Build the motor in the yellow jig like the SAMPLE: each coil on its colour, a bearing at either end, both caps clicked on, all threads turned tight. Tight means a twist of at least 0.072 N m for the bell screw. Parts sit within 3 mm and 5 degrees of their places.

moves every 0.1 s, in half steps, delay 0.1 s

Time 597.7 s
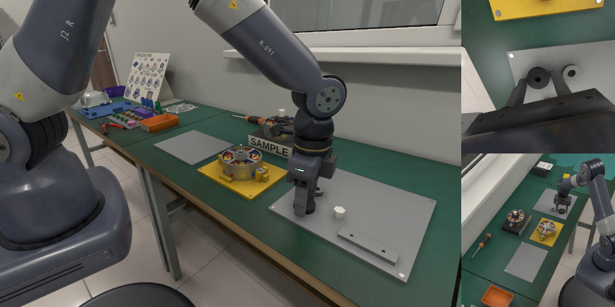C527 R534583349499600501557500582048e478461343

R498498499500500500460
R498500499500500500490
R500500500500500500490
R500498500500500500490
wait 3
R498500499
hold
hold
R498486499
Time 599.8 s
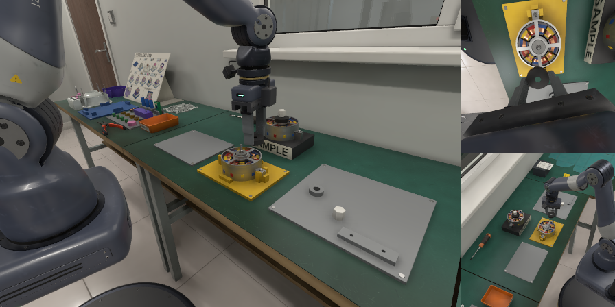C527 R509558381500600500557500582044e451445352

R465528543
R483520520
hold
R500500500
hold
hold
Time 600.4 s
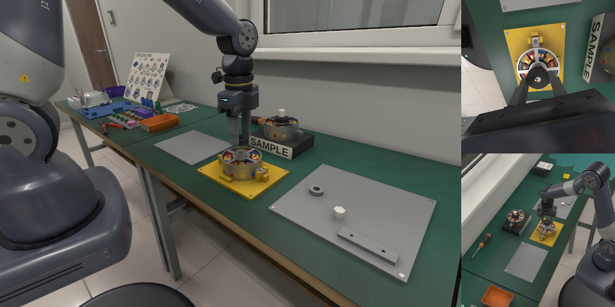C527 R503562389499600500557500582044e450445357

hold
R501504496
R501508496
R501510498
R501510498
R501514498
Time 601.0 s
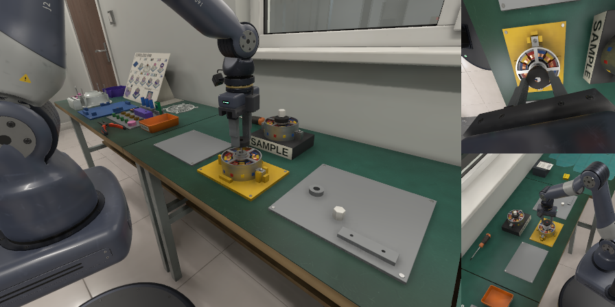C527 R503564389499600500557500582044e452446357

R500522500
R498526499
R498526499
R501520498
R501516498
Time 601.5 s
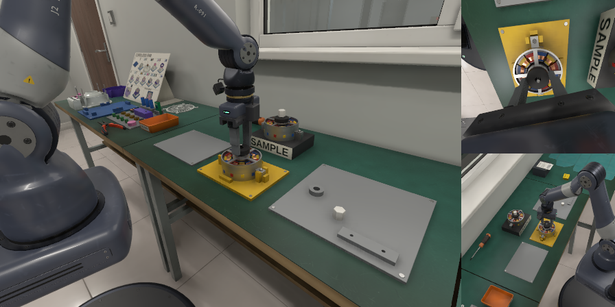C527 R503569389499600500557500582044e455448359

R499514497
R501514498
R501514498
R501516498
hold
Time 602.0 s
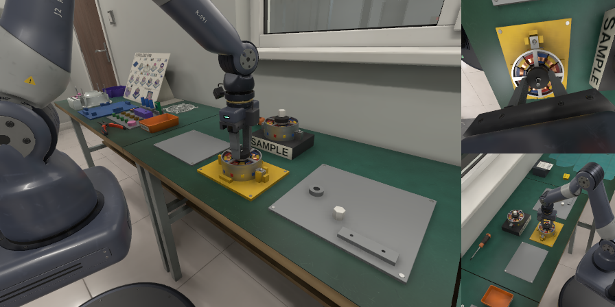C527 R503571389499600501557500582044e456449360

hold
R501508498
R501500498
R501496498
R501494498
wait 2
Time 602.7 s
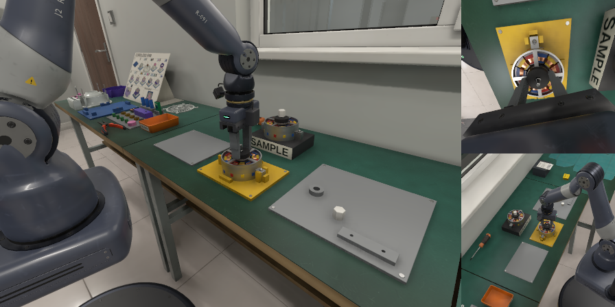C527 R503571389499600501557500582044e456449360

R501496498
R501498498
hold
R501498498500500500510
R501498498500500500508
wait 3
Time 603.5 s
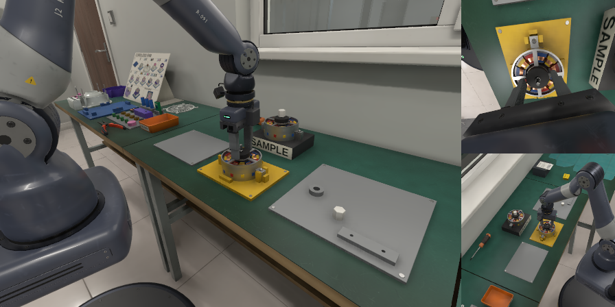C527 R503571389499600501557500582052e456449360

R498490499
R501478498
R508466490500504500500
R518460477500510500480
R537464459500518500500
R555476442500526500500
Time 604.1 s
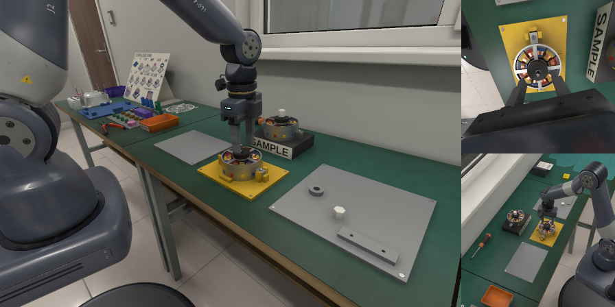C527 R506564385499600501561500579045e453446355

R571494425500534500500
R581510413500540500500
R587524409500542500500
R587532409498542499500
R585536408498542499500
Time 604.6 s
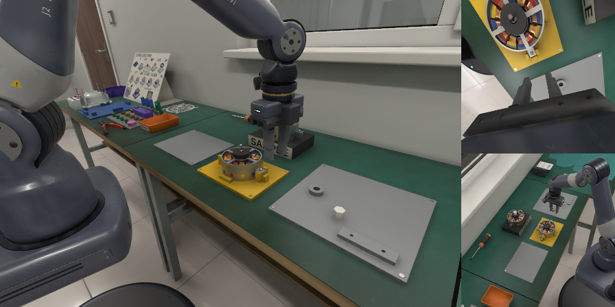C527 R524564367499600501582500558032e463450349

R582536411499542497500
R575536420499538497500
R564534433499532497500
R545524454498522499500
R527516471498514499500
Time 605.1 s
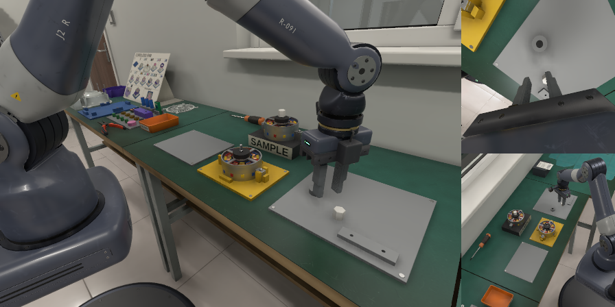C527 R546575343499600501597501523032e481464339

R513508487
hold
hold
hold
R498498499
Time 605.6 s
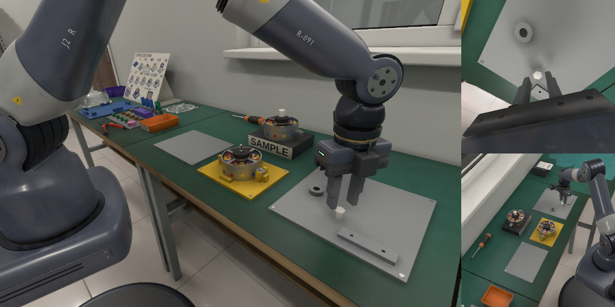C527 R549577340499600500598501519032e482465338

hold
R498506499
R498514499
R498520499
R498522499
R498520499
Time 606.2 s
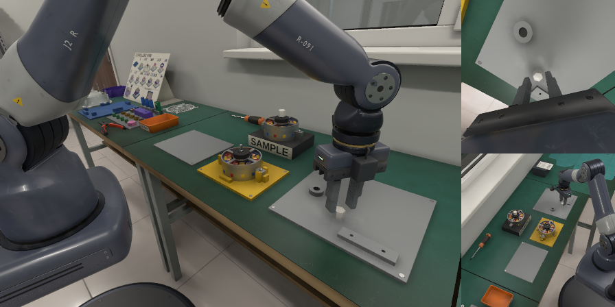C527 R549579340499600500598501519032e484466338

R498514499
R500508500
hold
hold
R498500499501500498468
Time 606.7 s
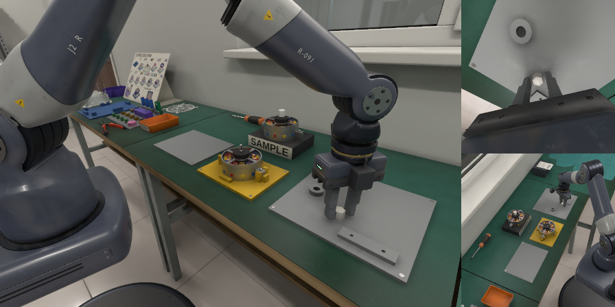C527 R549583340499600500598501519032e485468338

hold
R498498499
hold
hold
hold
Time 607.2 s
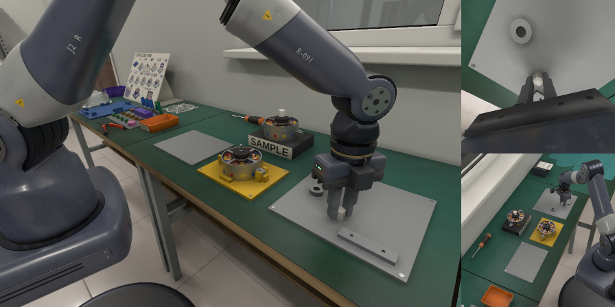C527 R549583340500600500598500519020e485468338

R498490499
R497476501
R489456509
R479442520
R460432539500498500500
R443428557
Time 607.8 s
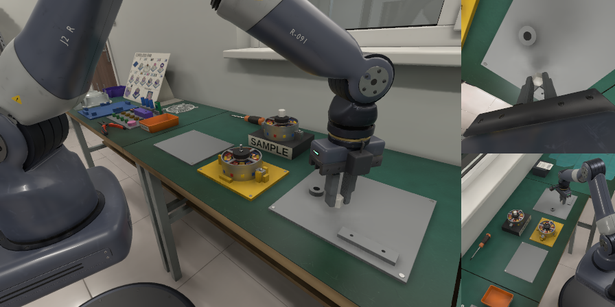C527 R546575343500600500598500519020e480463339

R427430573500498500500
R417436584501496503500
R413448589501496503500
R413464591500496500500
R411486591
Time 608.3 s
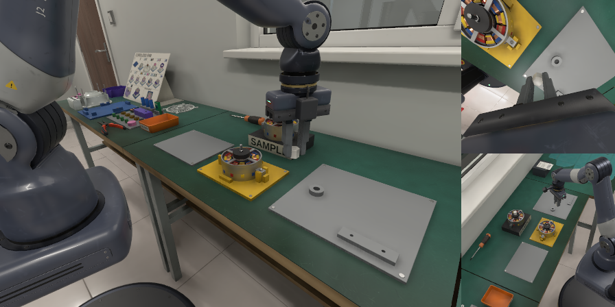C527 R528557363500600500598500522020e461449347

R413504589502496501500
R423518580
R436526565502498501500
R455524546500498500500
R472518529
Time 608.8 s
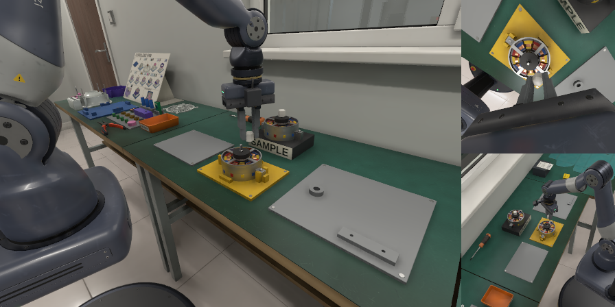C527 R507559385501600500597499524020e450445354

R487510513
hold
hold
hold
R499502497
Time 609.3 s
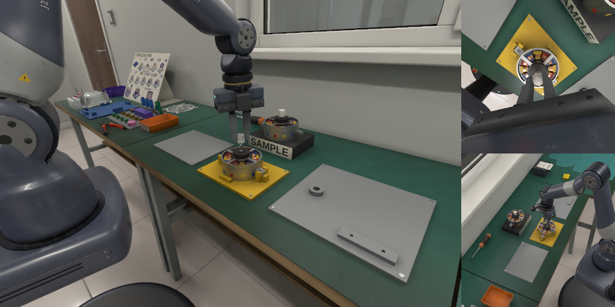C527 R503561389500600500597500525020e450445357

R499508497501498503500
R499510497
R501508498500500500500
R501508498
R500508500
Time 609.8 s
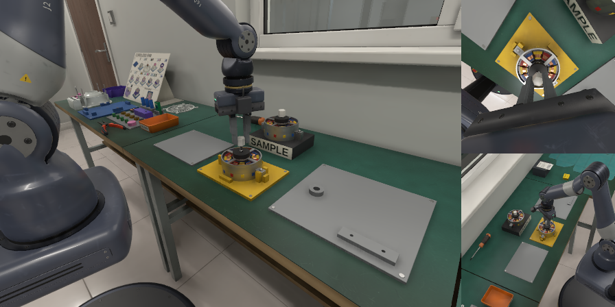C527 R503564389500600500597500526020e451446357

R498510499
R499512497
R501512498
R501514498
R498512499
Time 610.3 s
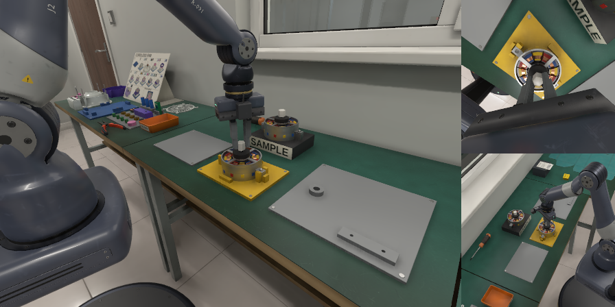C527 R503567389500600500597500526020e452447358

R498514499
R498518499
R499520497
R499520497
hold
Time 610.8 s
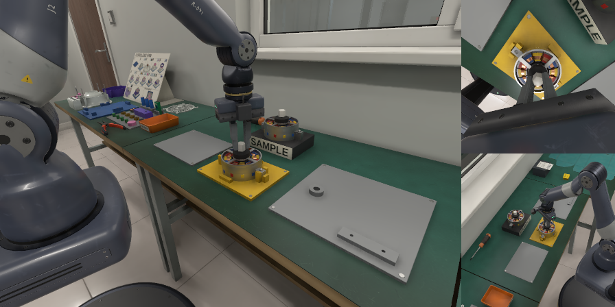C527 R503567389500600500597500526020e453447359

hold
R498510499
R499500497
R499494497
R499490497
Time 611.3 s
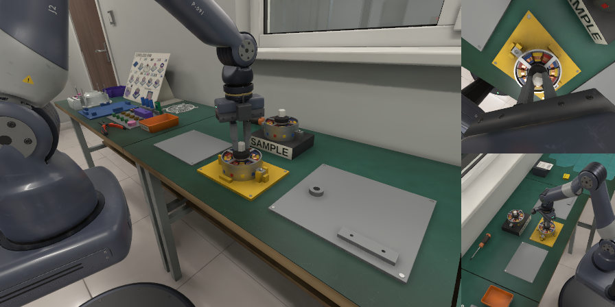C527 R503567389500600500597500526020e453447358

hold
R500492500
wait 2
R500496500500492500500
R500498500500488500500
R498498499500492500500
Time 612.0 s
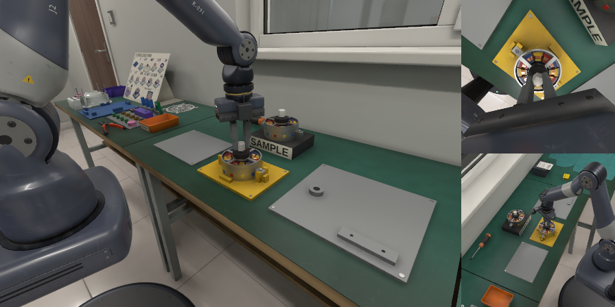C527 R503567389500600500595500530020e453447358

R499498497500496500510
hold
hold
hold
R498498499
R498484499
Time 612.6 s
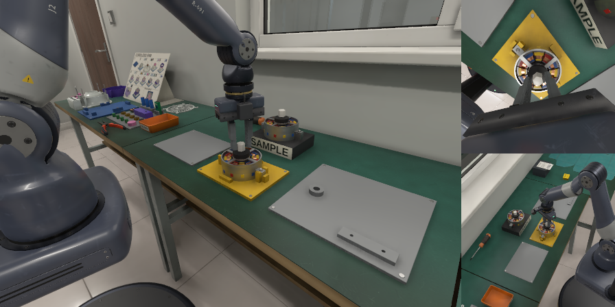C527 R503567389500600500595500532030e453447358

R496464501
R479438506
R460418514501502498510
R427408524500504500500
R401414532500506500500
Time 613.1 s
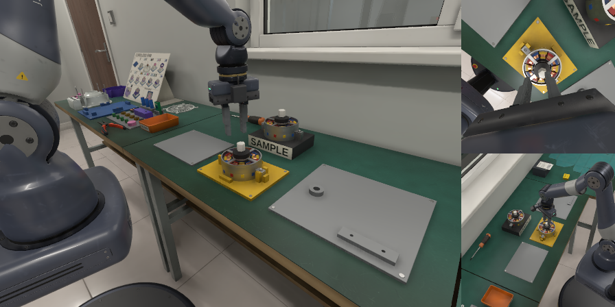C527 R497552391500600500595500531036e439441352

R389434537500506500500
R396464535501506503500
R417490529
R446508518499502502500
R472508510499502502500
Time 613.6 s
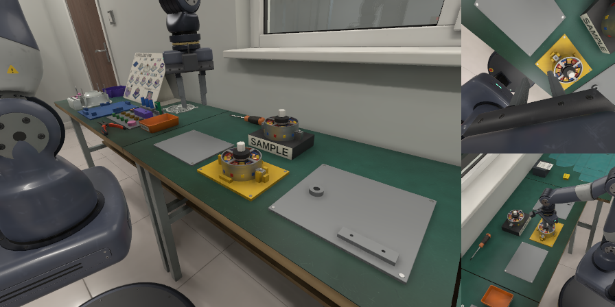C527 R473540400500600500596500527040e425437346

hold
hold
hold
hold
hold
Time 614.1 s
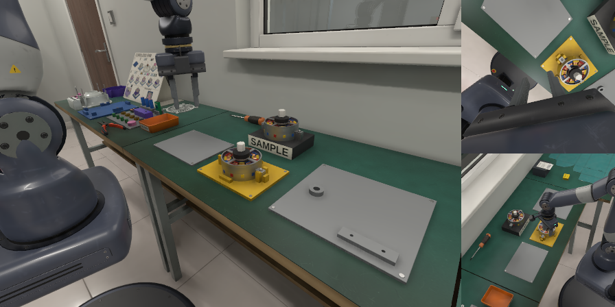C527 R469542401500600500597501526040e425437346

hold
hold
hold
hold
hold
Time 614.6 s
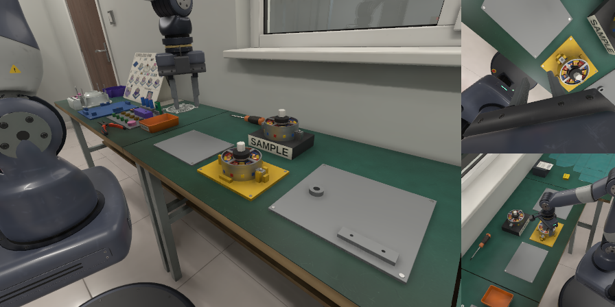C527 R469542401499600500597501526040e425437346

hold
hold
hold
hold
hold
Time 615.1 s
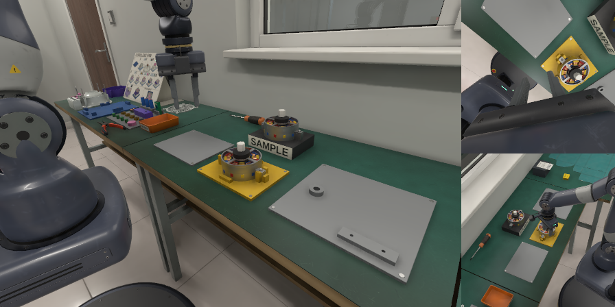C527 R469542401499600500597501526040e425437346

done
